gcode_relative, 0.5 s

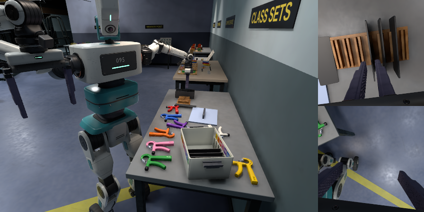R 291 -369 386, 0 0 -100, 0 -100 0, 128. L 7 772 127, -1 0 -100, -53 85 0, 20. Base. Camera 889 -494 606, -64 65 -40, 72 70 -1

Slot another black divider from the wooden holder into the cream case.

T2 G91 G1 X0.2 Y1.5 Z-26.0 A0.0 B0.0 C-0.2 S19.8
